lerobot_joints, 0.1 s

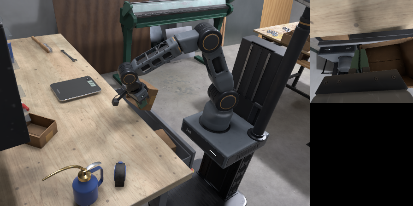R joints 22 21 102 -8 81 -24, 394 -165 85, -43 3 -90, 7 -100 -6, 2. Torso joints 467. Camera 945 608 763, -51 -64 -57, -82 57 10
{"j1.pos": 22.4, "j2.pos": 21.2, "j3.pos": 102.2, "j4.pos": -8.0, "j5.pos": 80.9, "j6.pos": -24.0, "grip.pos": 2, "t1.pos": 466.6}

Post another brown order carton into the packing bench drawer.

{"j1.pos": 23.8, "j2.pos": 22.8, "j3.pos": 104.3, "j4.pos": -11.2, "j5.pos": 82.5, "j6.pos": -19.9, "grip.pos": 0, "t1.pos": 466.7}
